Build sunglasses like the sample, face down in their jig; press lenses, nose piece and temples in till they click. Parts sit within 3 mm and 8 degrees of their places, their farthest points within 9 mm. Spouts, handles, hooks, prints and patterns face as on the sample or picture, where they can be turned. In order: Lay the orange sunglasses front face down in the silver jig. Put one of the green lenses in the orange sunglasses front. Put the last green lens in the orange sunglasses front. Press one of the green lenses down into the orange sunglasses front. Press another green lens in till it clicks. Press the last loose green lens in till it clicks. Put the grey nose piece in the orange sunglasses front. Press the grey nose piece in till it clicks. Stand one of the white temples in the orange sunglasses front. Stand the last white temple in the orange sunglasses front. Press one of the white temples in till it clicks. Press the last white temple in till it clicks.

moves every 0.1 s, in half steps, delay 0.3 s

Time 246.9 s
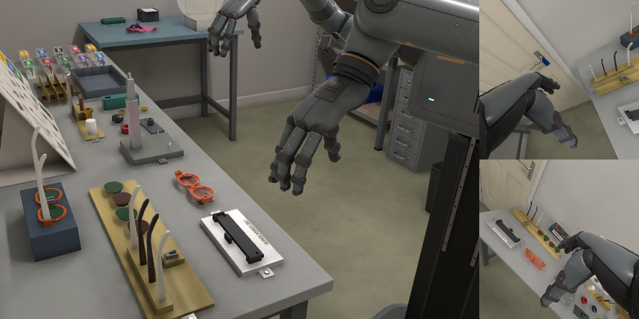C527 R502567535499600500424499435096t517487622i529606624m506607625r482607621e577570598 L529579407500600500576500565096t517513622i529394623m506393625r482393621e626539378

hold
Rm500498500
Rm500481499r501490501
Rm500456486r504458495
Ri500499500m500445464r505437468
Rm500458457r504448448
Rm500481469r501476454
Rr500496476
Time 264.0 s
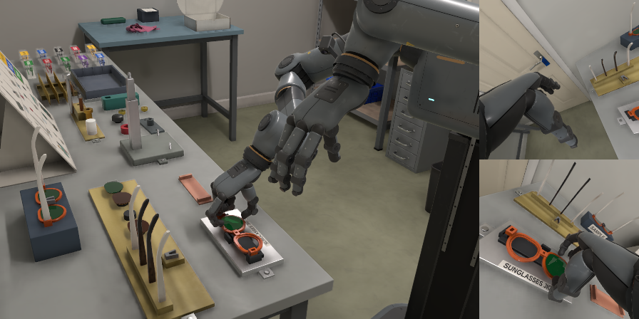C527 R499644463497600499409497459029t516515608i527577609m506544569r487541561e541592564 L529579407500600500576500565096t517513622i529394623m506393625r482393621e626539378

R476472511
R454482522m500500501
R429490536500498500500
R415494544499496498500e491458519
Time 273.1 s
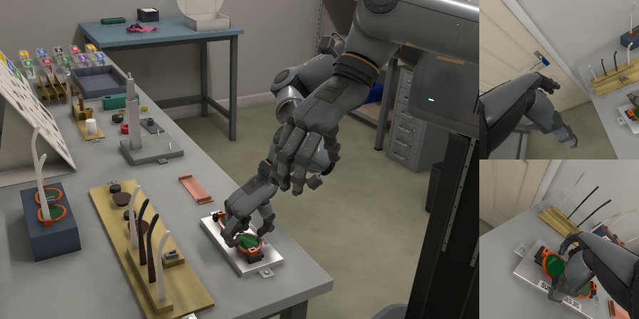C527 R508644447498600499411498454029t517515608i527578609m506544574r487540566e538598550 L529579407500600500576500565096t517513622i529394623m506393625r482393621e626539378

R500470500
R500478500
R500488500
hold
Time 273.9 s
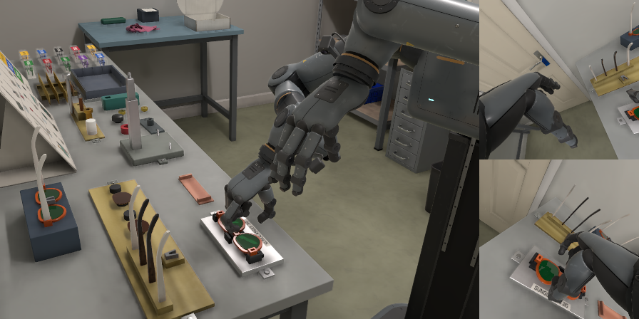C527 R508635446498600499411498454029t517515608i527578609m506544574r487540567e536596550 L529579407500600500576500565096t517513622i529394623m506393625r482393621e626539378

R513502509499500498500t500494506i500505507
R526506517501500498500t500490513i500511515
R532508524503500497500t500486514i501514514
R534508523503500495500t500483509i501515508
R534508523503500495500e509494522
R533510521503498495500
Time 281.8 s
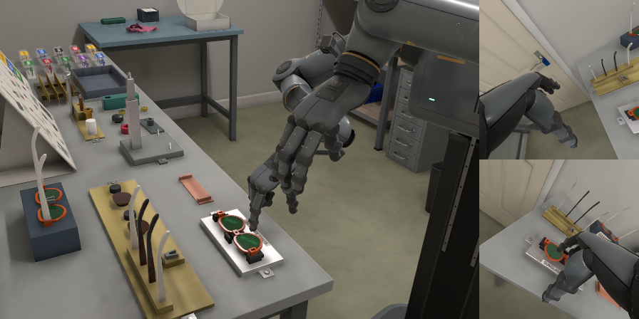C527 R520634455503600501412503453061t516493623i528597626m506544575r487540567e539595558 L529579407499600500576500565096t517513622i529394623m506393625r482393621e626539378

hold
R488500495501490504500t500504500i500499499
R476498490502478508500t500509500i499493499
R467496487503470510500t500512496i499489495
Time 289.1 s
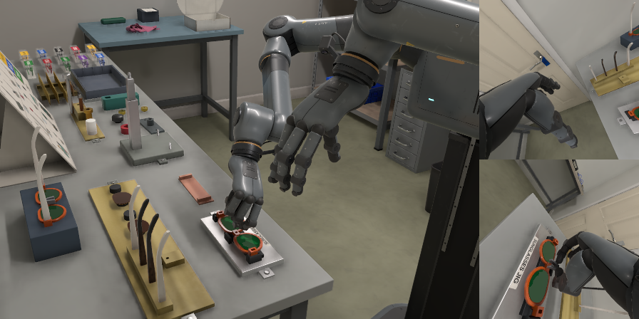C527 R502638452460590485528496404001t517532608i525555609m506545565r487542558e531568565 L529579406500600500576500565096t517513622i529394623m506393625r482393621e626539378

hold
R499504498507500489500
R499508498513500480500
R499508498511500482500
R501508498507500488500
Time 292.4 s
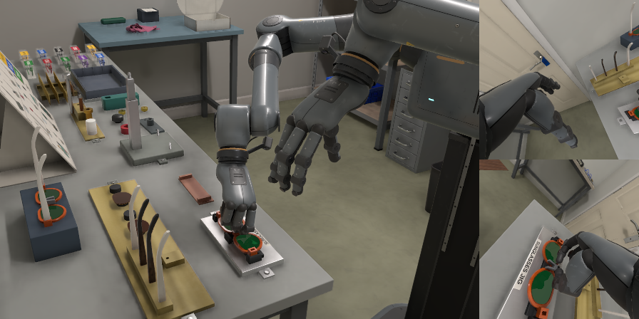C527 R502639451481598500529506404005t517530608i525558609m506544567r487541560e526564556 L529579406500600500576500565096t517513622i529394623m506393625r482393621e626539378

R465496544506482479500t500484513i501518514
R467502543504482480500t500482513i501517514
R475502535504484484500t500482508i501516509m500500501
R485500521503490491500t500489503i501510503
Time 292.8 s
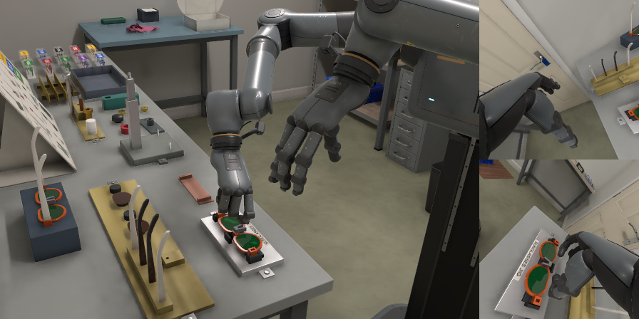C527 R498634457488599501537506407031t517514613i527579613m506544574r487540566e526561557 L529579407499600500576500565096t517513622i529394623m506393625r482393621e626539378

R493500511503496495500
R497500505501498498500t500499500
R499500502
hold
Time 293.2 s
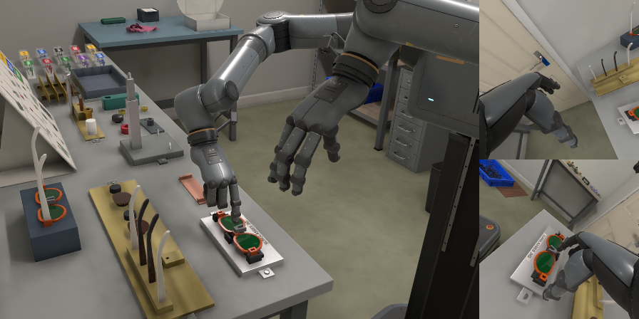C527 R494634463498600503546503411061t517494624i528599625m506544575r487540566e525563555 L529579407500600500576500565096t517513622i529394623m506393625r482393621e626539378

hold
R500512500e499500498
R499524502500498500500e498504494
R499530502
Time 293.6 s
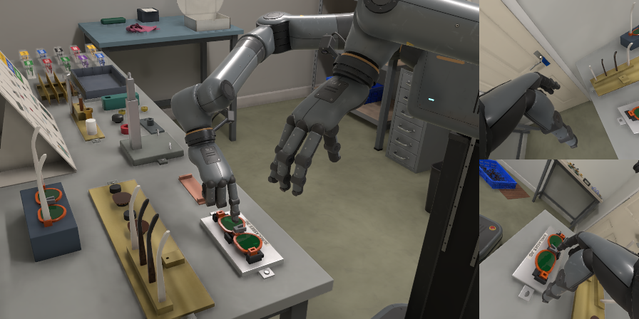C527 R493634464498600503547503412062t517493624i528599625m506544575r487540566e525563555 L529579407500600500576500565096t517513622i529394623m506393625r482393621e626539378

R497532503
R498538507
R499546504i500497500
R501546502
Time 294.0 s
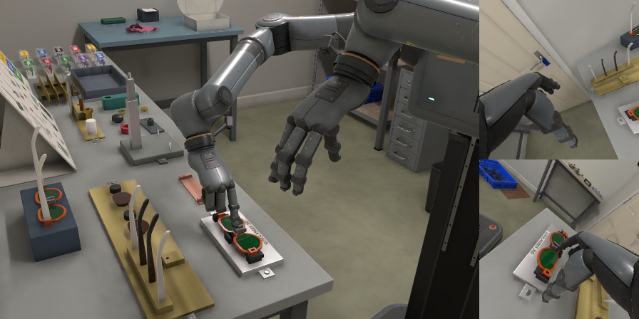C527 R493638464499600502548502412062t517493624i528600625m506544575r487540566e525564554 L529579407499600500576500565096t517513622i529394623m506393625r482393621e626538378

R502542499i499494501
R503540495i499493502
R503536495i499492502 L494504493
R503524497i499493502
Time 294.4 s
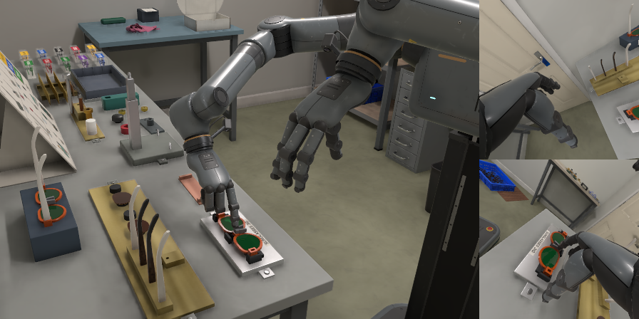C527 R493639464500600497548497412063t517493624i529603623m506544575r487540566e525566554 L530578408499600500576501565096t517513622i529394623m506393625r482393621e626538378

R501506498i499494502 L494504493
R500486500
R499468502 L496500499
R501462504i500499500
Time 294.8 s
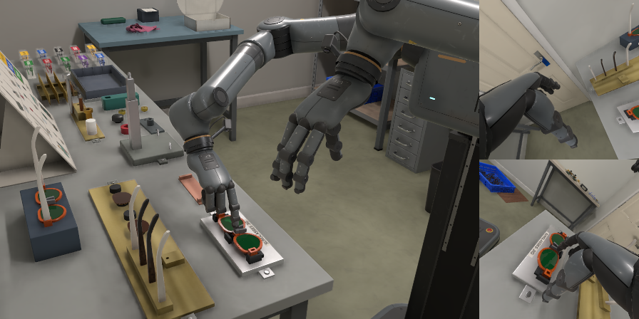C527 R493638463501600499548498412061t517493624i528598625m506544575r487540566e525566554 L529579407499600500576500565096t517513622i529394623m506393625r482393621e626539378

R501470504i500503499
R501484504i500504499
R500494500 L498502501
hold
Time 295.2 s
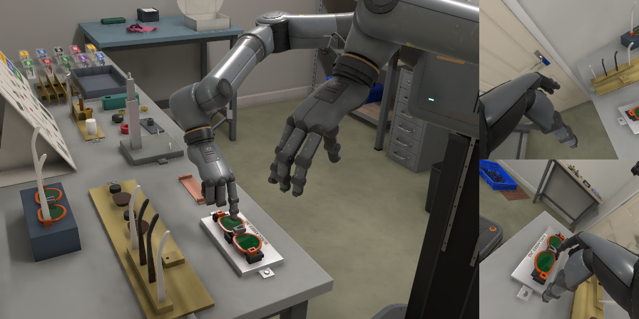C527 R493632464498600502548503412059t517494624i528595626m506544575r487540566e525562555 L529579406500600500576500565096t517513622i529394623m506393625r482393621e626539378

L500500500
hold
R502498499 L504498499
R499498498t500502500i500498500
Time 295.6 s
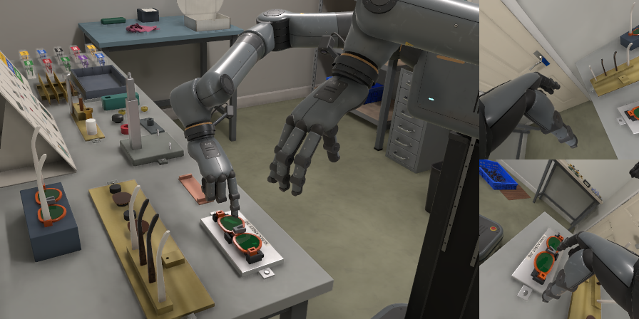C527 R493631464498600503548503412061t517494624i528598625m506544575r487540566e525561555 L528579407500600500576500565096t517513622i529394623m506393625r482393621e626538378

R489488493498500501500t500508500i499492500
R477476486497500503500t500509499i499493499
R462458476495500506500t500507501i499494501m500500499r500500499
R449444467494500508500t500499500i500500499m500501500r500500501e487492470
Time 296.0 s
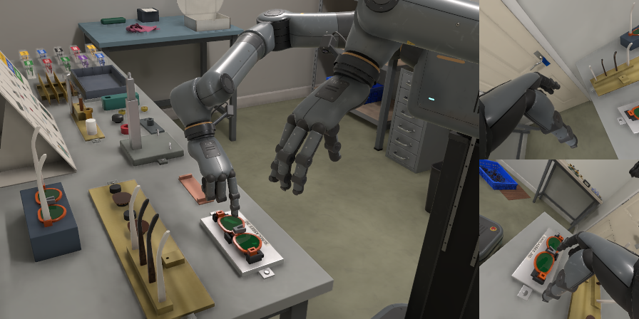C527 R493631464498600503548503412059t517495624i528597625m506544575r487540566e525561555 L529579407500600500576500565096t517513622i529394623m506393625r482393621e626538378

R442434461492500509500t500502498i500498498m500501500e485486465
R438432460492500509500t500508500i499493500m500500499r500500499
R438432460492500509500t501521499i499481500m500500497r500500497 L500500500
R436434459491500511500t500502500i500498500m500499500r500500499
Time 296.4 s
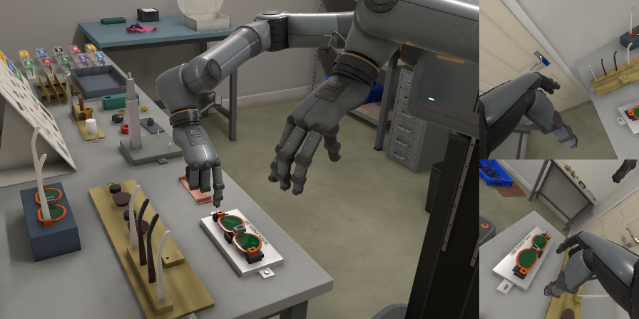C527 R482619457493600498547501412049t517502624i527590624m506544575r487540567e523560549 L529579407500600500576500565096t517513622i529394623m506393625r482393621e626539378

R429444457492500509500t500494498i501506498r500500501
R422458456495500506500m500500502r500500502
R427476459497502505500
R437490464
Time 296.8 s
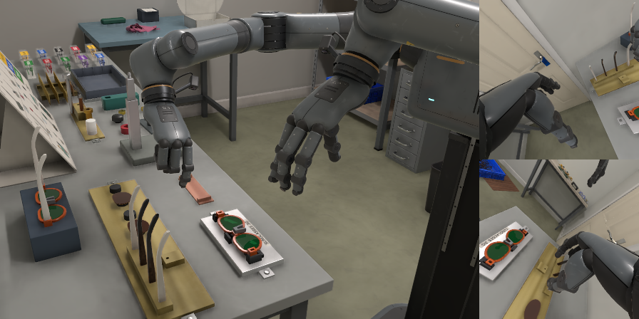C527 R468605447487599491548499412037t517510623i527583624m506543574r487540565e519559536 L529579407500600500576500565096t517513622i529394623m506393625r482393621e626539378

R456498478
R476500488
R489500497
R494500500
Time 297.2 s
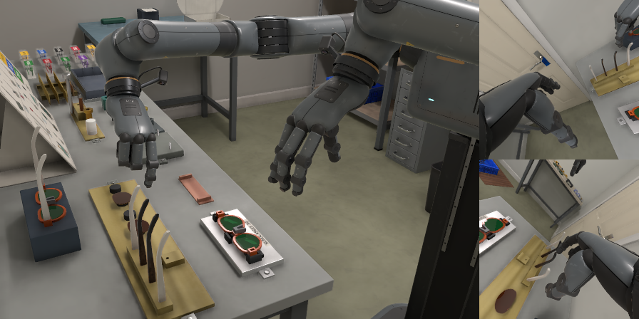C527 R455602440486599490547498412045t517504622i527588623m506544575r487540567e518558519 L529579406500600500576500565096t517513622i529394623m506393625r482393621e626539378

hold
R499500498
hold
hold
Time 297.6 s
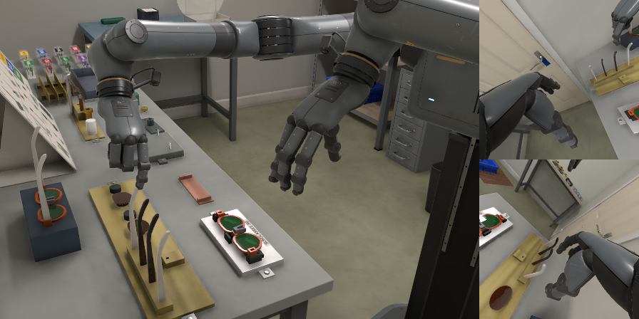C527 R453602439485598490547498412045t517504622i527588623m506544575r487540567e519557511 L529579407500600500576500565096t517513622i529394623m506393625r482393621e626539378

Rt508505502i499493502m500497496r500499495
Rt508522501i499495502m500499494 L500500500
Rt505522501i499495502m500499494r500498495
Rt502522500i499494501m500499494r500498496
Rt501514500i499493501m500498495
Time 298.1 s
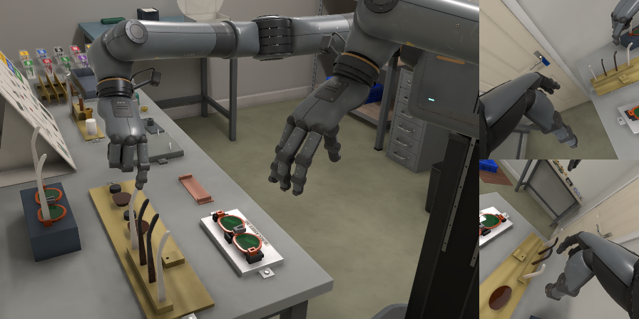C527 R453602439485598490547498412041t521506623i527585624m506543573r487540564e519557511 L529579407500600500576500565096t517513622i529394623m506393625r482393621e626539378

Ri499492501
Rt500503500i499491500
Ri499490499
Rt500499501i499490499
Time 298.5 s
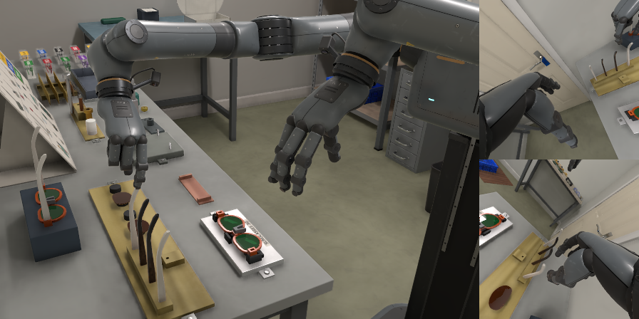C527 R453602439485598490547498412012t524531624i526578626m506541565r487538559e519557511 L529579406500600500576500565096t517513622i529394623m506393625r482393621e626539378

Ri499491499
Rt500499500
hold
R501502502
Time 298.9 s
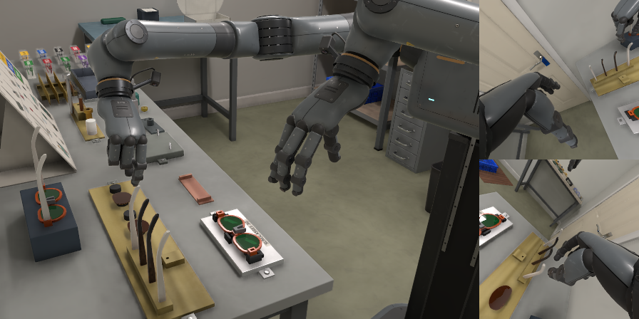C527 R453602439485598490547498412004t524533624i525566625m506541565r487538559e519557511 L529579407500600500576500565096t517513622i529394623m506393625r482393621e626539378

R505512503499498498500
R507524502
R505530503
R502530501
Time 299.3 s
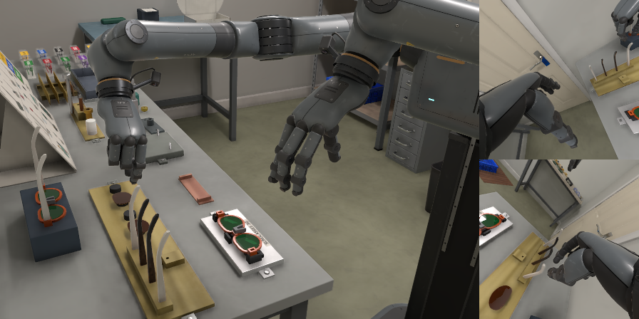C527 R453602439485598490547498412003t524532624i525562625m506541565r487538559e519557511 L529579407500600500576500565096t517513622i529394623m506393625r482393621e626539378

R502526501
R502522499
R500512500
hold
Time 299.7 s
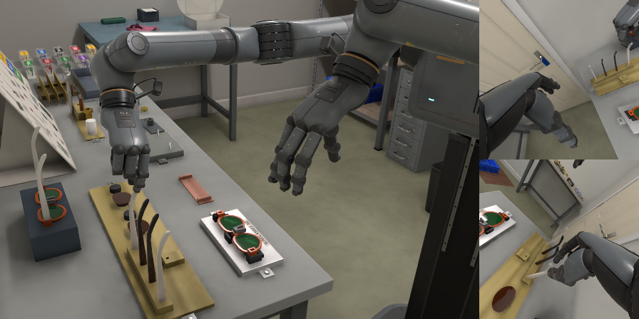C527 R454609439486599490548498412003t524532624i525562625m506541565r487538559e519560512 L529579407500600500576500565096t517513622i529394623m506393625r482393621e626539378

hold
hold
Rt500509499i499489497
hold
